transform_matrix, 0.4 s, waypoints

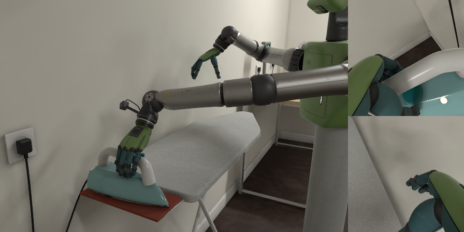R 450 -357 1163, 0 0 -100, 100 2 0, 96, tips 15 -12 123, 21 106 124, 4 106 125, -13 107 122, -28 104 102. L 790 200 958, 7 -3 -100, -53 -85 -1, 47, tips 15 -16 125, 21 -78 126, 4 -78 125, -13 -78 121, -27 -80 109. Camera 720 1071 1356, -8 -96 -26, -100 8 0
right matrix: -0.022 1.000 0.000 0.450 1.000 0.022 0.001 -0.357 0.001 0.000 -1.000 1.163; gripper: 0.096; thumb: 0.015 -0.012 0.123; index: 0.021 0.106 0.124; middle: 0.004 0.106 0.125; ring: -0.013 0.107 0.122; little: -0.028 0.104 0.102
left matrix: 0.845 -0.531 0.068 0.790 -0.530 -0.847 -0.028 0.200 0.073 -0.012 -0.997 0.958; gripper: 0.047; thumb: 0.015 -0.016 0.125; index: 0.021 -0.078 0.126; middle: 0.004 -0.078 0.125; ring: -0.013 -0.078 0.121; little: -0.027 -0.080 0.109

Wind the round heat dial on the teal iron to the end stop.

right matrix: -0.022 1.000 0.000 0.449 1.000 0.022 0.001 -0.357 0.001 0.000 -1.000 1.163
left matrix: 0.833 -0.550 0.061 0.790 -0.549 -0.835 -0.028 0.198 0.066 -0.010 -0.998 0.956; gripper: 0.021; thumb: 0.015 -0.024 0.123; index: 0.021 -0.071 0.125; middle: 0.004 -0.074 0.125; ring: -0.013 -0.069 0.122; little: -0.028 -0.071 0.110
